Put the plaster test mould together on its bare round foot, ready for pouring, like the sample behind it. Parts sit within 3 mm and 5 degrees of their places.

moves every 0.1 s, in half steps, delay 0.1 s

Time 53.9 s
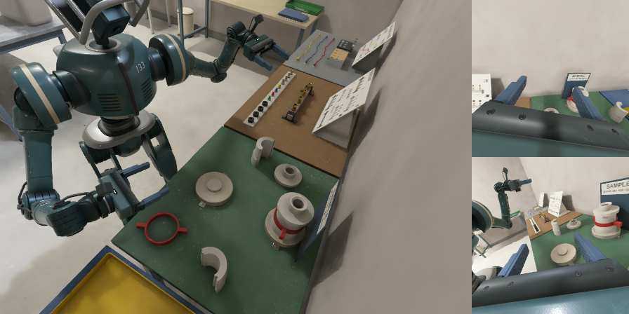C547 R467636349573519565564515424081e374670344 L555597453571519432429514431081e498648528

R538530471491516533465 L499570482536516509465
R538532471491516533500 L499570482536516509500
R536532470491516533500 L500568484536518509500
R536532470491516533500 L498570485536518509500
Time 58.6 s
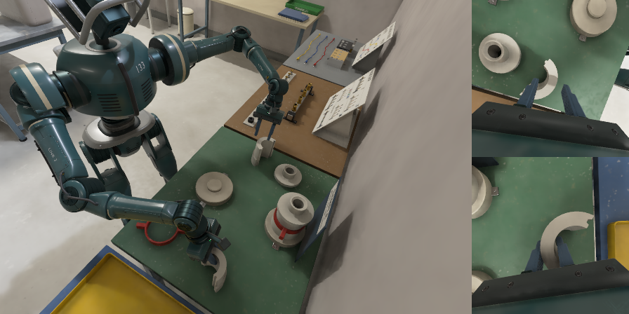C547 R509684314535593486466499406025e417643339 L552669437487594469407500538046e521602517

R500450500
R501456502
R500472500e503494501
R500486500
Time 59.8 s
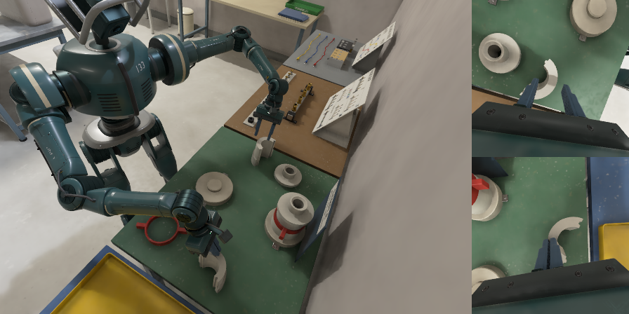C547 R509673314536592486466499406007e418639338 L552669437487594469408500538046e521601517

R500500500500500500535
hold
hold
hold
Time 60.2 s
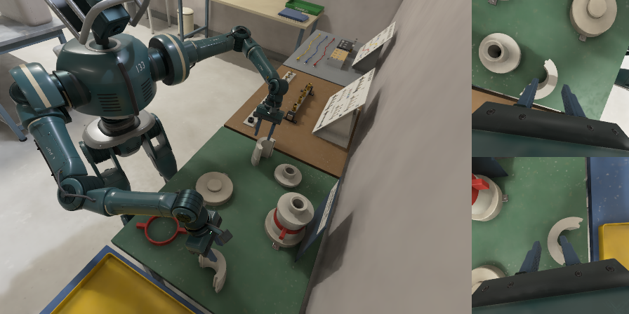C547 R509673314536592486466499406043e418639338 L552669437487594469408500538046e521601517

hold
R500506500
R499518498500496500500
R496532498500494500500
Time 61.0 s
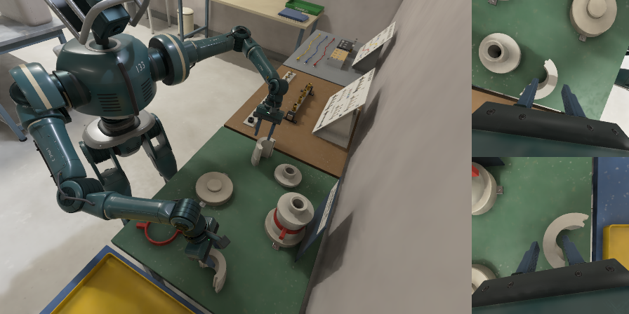C547 R508683313536592488472499404046e416643339 L552669437487594469408500538046e521601517

R499514498
hold
hold
R500500500500500500460
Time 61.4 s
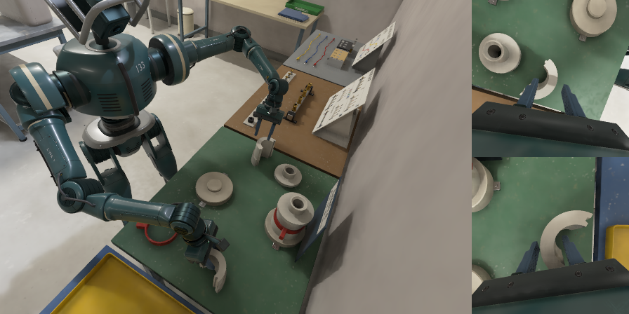C547 R508684313536592488472499404046e416644339 L552669437487594469407500538046e521601517

R500500500500500500460
R500500500500500500460
R500500500500500500466
hold
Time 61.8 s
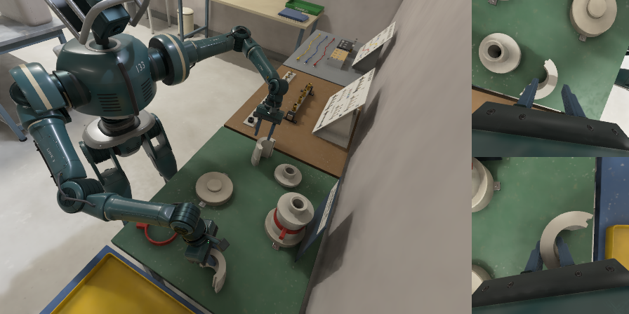C547 R508684313536592488472499404025e416644339 L552669437487594469407500538046e521601517

R500500500
R500498500
R500490500
R500478500
R500460500
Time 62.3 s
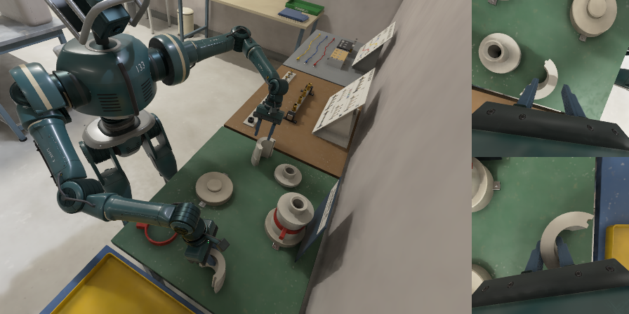C547 R508684313536593489472499404025e416644339 L552669437487594469408500538046e521601517

R500448500
R500450500
R500462500
R500480500
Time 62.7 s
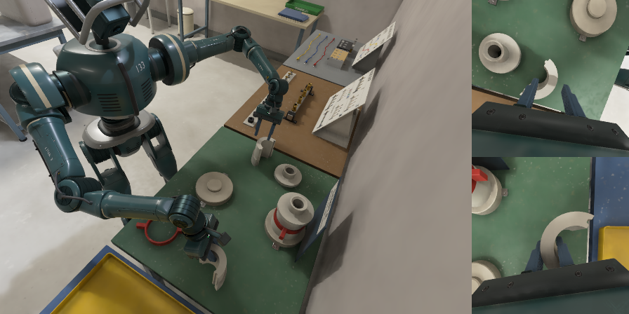C547 R508675313536593489472499404025e416640337 L552669437487594469408500538046e521601517

R500490500
hold
hold
R499496519500496500500
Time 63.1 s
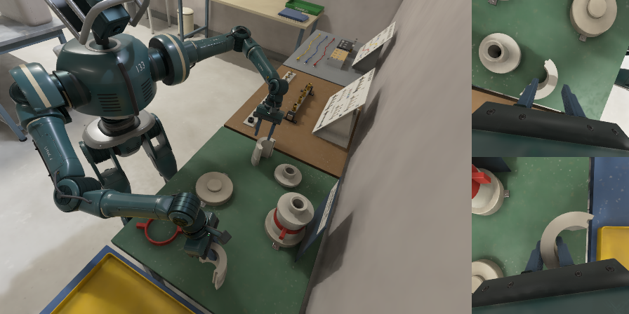C547 R508673313536593489472499404025e417639337 L552669437487594469408500538046e521601517

R498492540500492500500
R499490570500488500500
R499486593500486500500e498526513
R500488611500484500500
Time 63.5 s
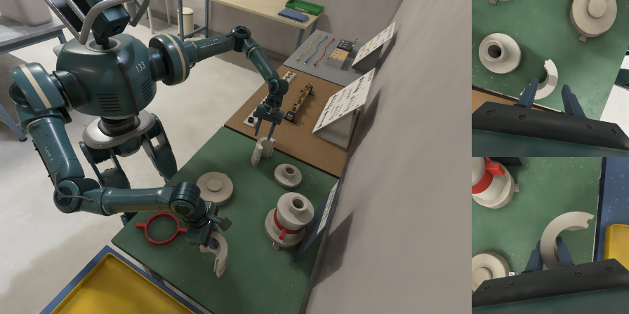C547 R508671326537593491480499402025e416642338 L552669437487594469408500538046e521601517

R501486613500482500500
R500488616500480500500
R500490616500480500500
R499494618500482500500
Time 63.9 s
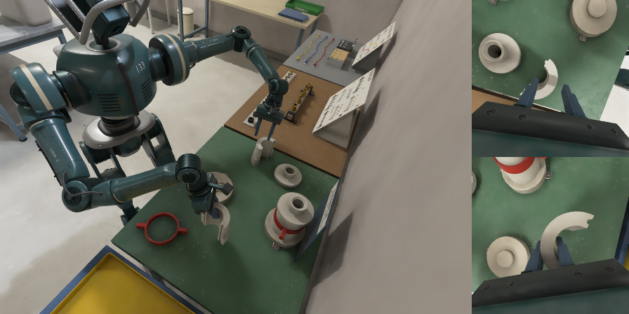C547 R508669347538593495491499400025e417645341 L552669437487594469408500538046e521602517

R501496617500482500500
R498498617500482500500
R499500614502482499500e526516540
R499502614502482499500
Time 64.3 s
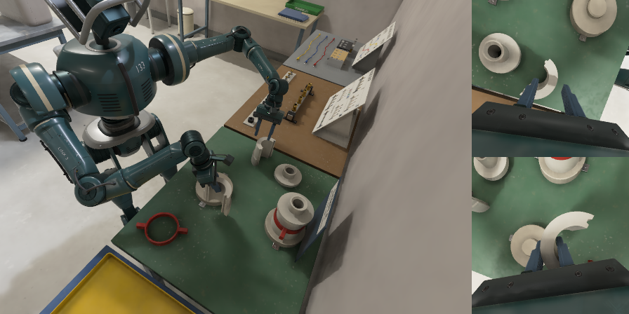C547 R508669371538593500504499400025e422648347 L552669437487594469407500538046e521602517

R499504614500482500500
R498506608500482500500
R497508594500484500500
R496510565502490499500e515496514
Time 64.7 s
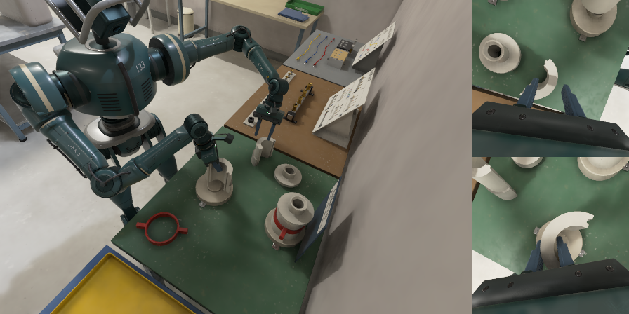C547 R508670394537593505517499401025e428650355 L552669437487594469408500538046e521601516

R494510538502494499500e506492499
Re500494493
R498500504
hold
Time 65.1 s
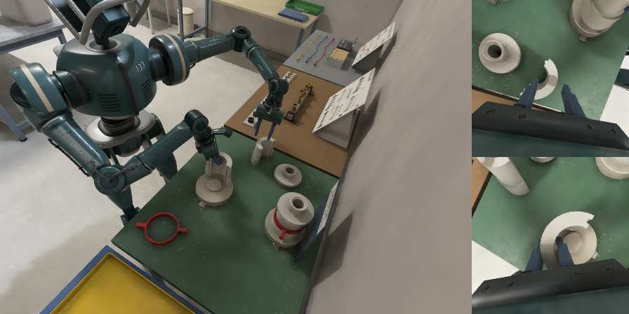C547 R507672401537592508520500402025e429650357 L552669437487594469408500538046e521602517

hold
R498504497
R498510492
R497514490
R497516490497500499500
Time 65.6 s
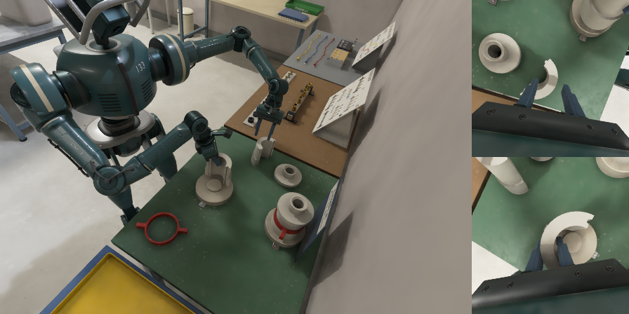C547 R507674400537592508520500402025e428650356 L552669437487594469408500538046e521602517

R497514490
R497512490499502498500
R497508490
R494504490
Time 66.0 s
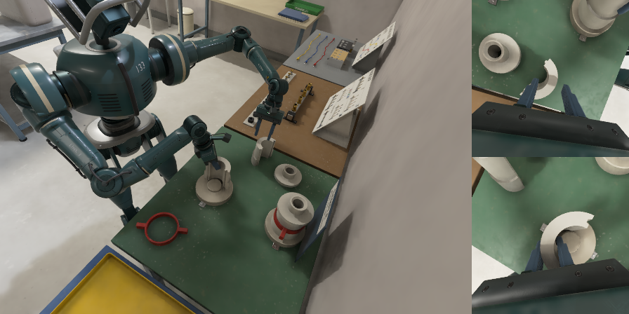C547 R506677398538592507520499402025e427652356 L552669437487594469407500538046e521602517

R495500491
R497500495
R499500498
R499500498
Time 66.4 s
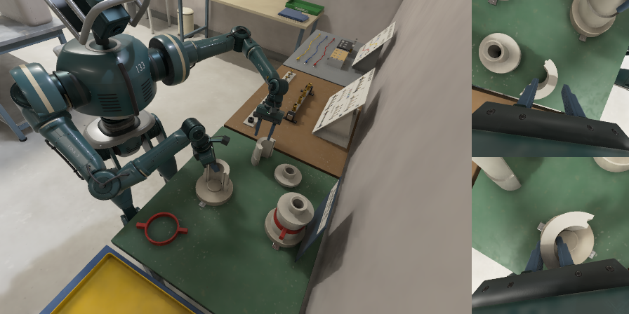C547 R506678397538592507519499402025e425652354 L552669437487594469407500538046e521602517

hold
hold
hold
R500502500500500500515
hold
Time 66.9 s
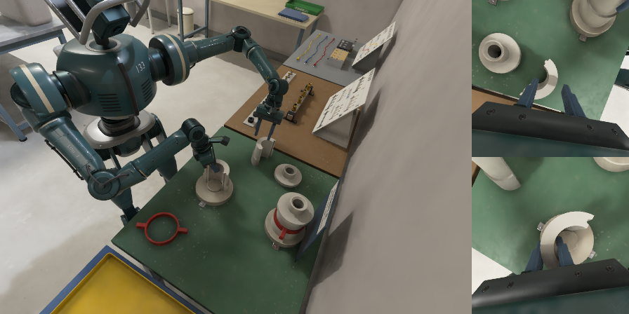C547 R505678397538592507519499402025e425652354 L552669437487594469407500538046e521602517

hold
hold
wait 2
R493484500 L496518498
R484464496 L493538495502500499500
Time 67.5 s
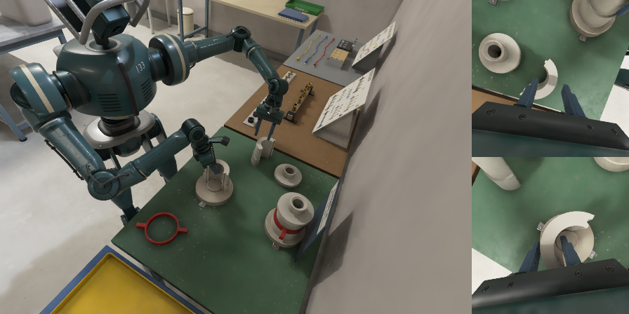C547 R505678397538592507519499402040e425652354 L552669437487594469407500538046e521602516

R468440489500502500500 L491554492
R454432481498504501500 L492558486
R435444464499506503500e473472449 L494550485
R422470446500508504503e448472431 L494538490
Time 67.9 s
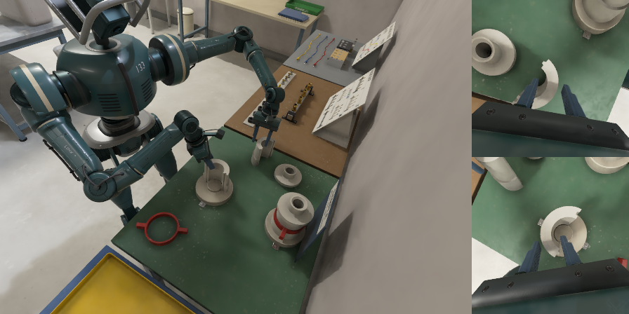C547 R499668395538592506518499402040e424649350 L551679435488595470408500538046e523600513

R415502434500510504500e426492432 L496520493500498500500
R417524433499510503500
R421538432499510503500
R423544431499510503500
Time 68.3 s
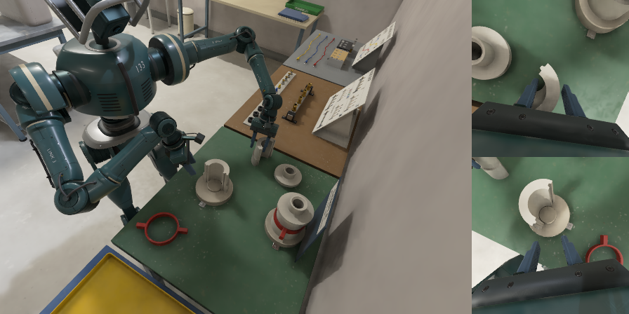C547 R483666382537593503512499401043e411648338 L550684433488595470407500538046e525599510

R423546431500510504500
R423544431500510504500
R425544430501510502500
R425544430501510502500
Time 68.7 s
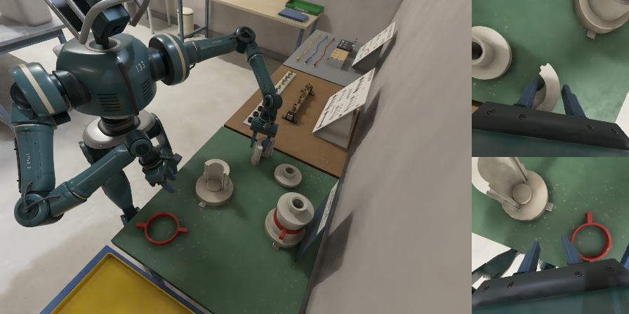C547 R467675368535594501505499400043e389651330 L550684433488595470407500537046e524599510

R423544431499510503500
R426542432499510503500
R432540438499510503500
R440534445498508501500
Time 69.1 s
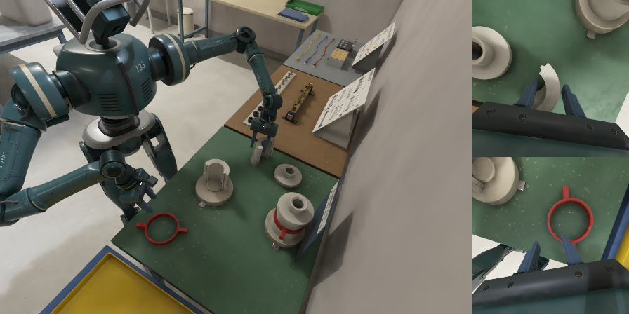C547 R451684354534594498497499400043e364649328 L550684433488595470407500537046e524599510

R453526458498506501500
R468518472500504500500
R485510486
hold
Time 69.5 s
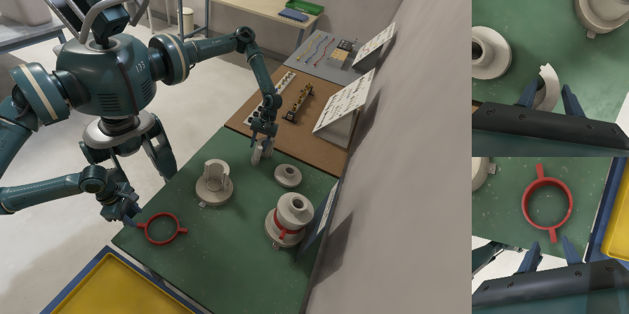C547 R441690345534594496493498400043e350644329 L550684433488595470407500537046e524599510

hold
hold
L500500500500500500460
L500500500500500500460
L500500500500500500460
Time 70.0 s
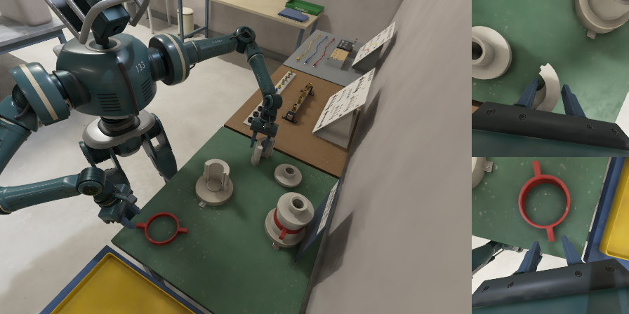C547 R440690344533594496493499400043e349644329 L550684433488595470407500537042e524599510

L500500500500500500467
hold
hold
L500494500
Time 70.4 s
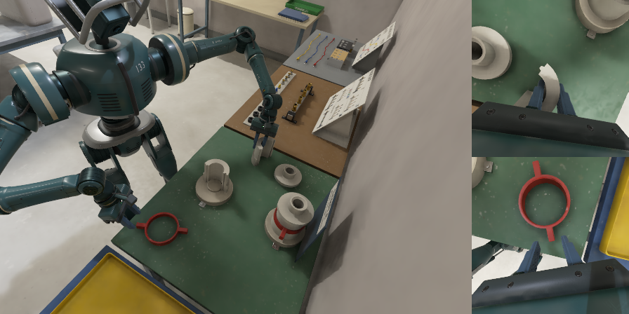C547 R440690344533594496493499400043e349644329 L550684433488595470407500537023e525599510

L500484500
L500466500
L500452500
L500450500
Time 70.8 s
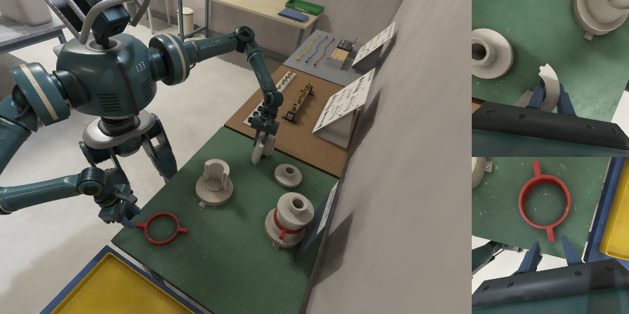C547 R440690344533594496493499400043e349644329 L550680434488595470407500537023e524599511

L500460500
L500474500
hold
hold
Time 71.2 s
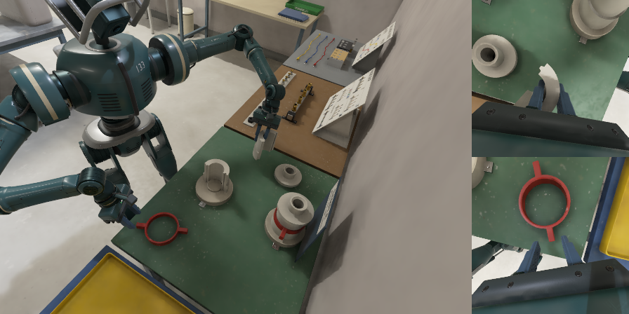C547 R440690344533594496493499400043e349644329 L550673434488595470407500537023e522599513

L502498499
hold
L496490500499498498500
L486476504499492498500
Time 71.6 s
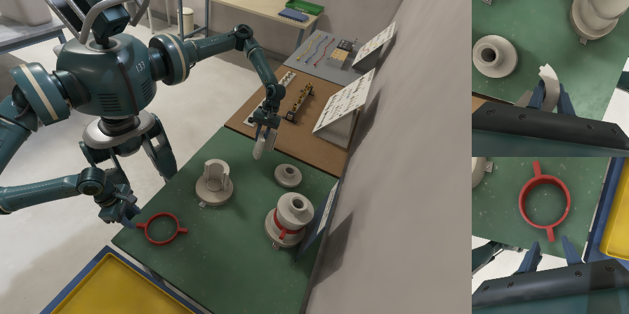C547 R440690344533594496493499400043e349644329 L550673434488595470407500537023e522599513

L472452504500482500500
L457428506500474500500
L451416508500470500500
L449418509500470500500
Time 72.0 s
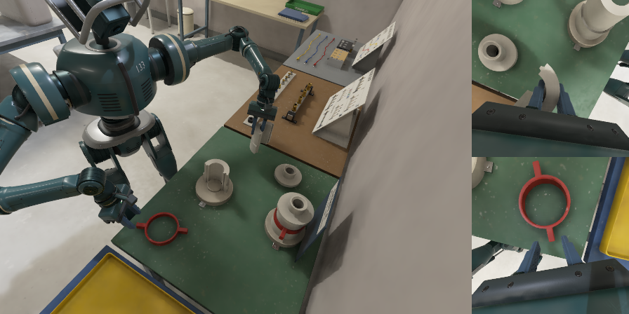C547 R440690344533594496493499400043e349644329 L544662435493595468403501524023e519603520

L458430508500474500500
L468448505500482500500
L481468504500488500500
L492486502
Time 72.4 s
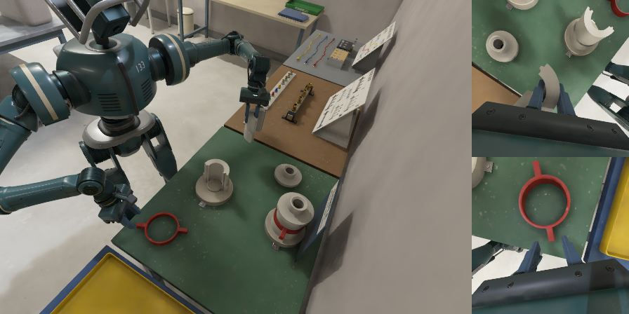C547 R440690344533594496493499400043e349644329 L536649436498594467400501507023e515610525

hold
hold
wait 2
L499500503500496500500
L500500504500492500500
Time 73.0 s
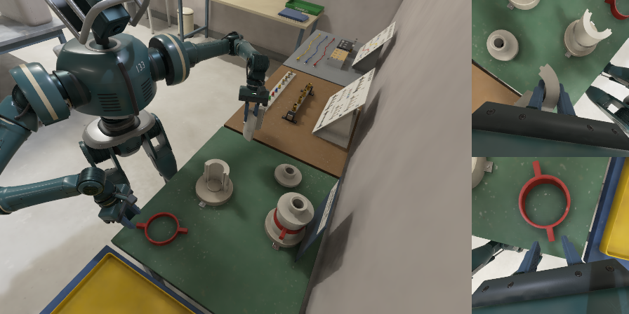C547 R440690344533594496493499400043e349644329 L535648436499594467400500505023e515611525

L503500505500488500500
L503500505502486499500
Re500502500 L503502505502484499500e498524501
L502504503500482500500
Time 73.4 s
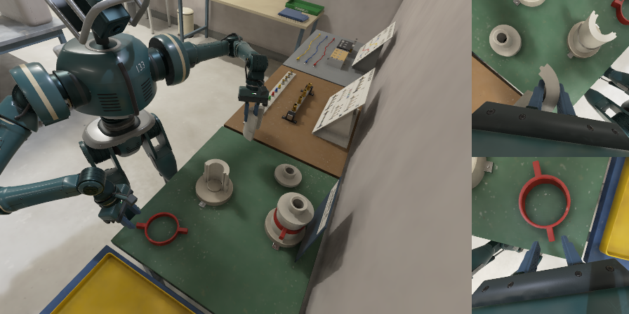C547 R440690344533594496493499400043e349644329 L536649437501595468400500497023e515613525

L500506500500480500500e501536495
L497508499500478500500
L496506493499476498500e502532492
L493506488500476500500e508522486
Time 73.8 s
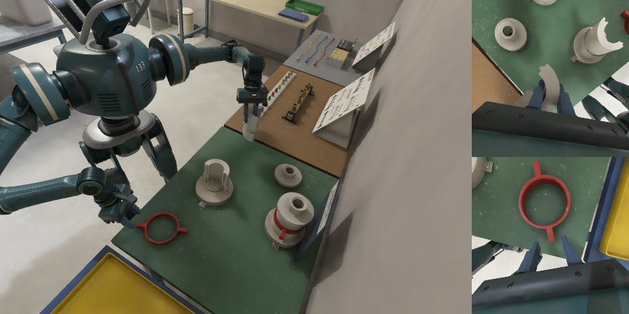C547 R440690344533594496493499400043e349644329 L536650437506594468402500482023e515620525

L493502483500478500500e512514481
L493502481500482500500e514512480
L492500479500484500500e515516478
L491498477500486500500
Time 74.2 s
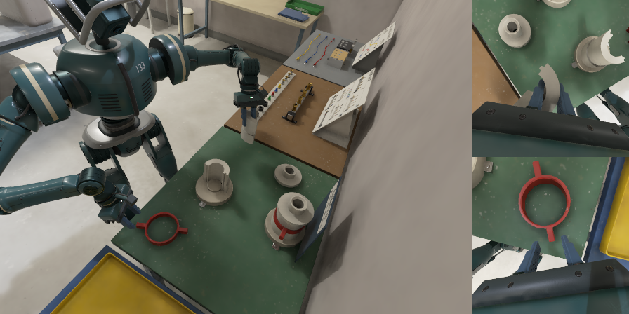C547 R440690344533594496493499400043e349644329 L534652433511594469406500466023e518625520

L489494474500486500500
L486494469500486500500e522526455
L484490465500486500500e524516454
L485486462500486500500e525508448
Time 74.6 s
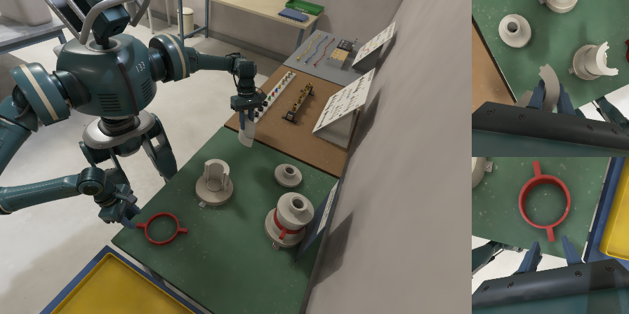C547 R440690344533594496493499400043e349644329 L532651428514594470410500457023e521629514

L484482461500486500500e526502445
L483480463499486498500e523498445
L484478465499488498500e521492453
L485478467500490500500e520486456
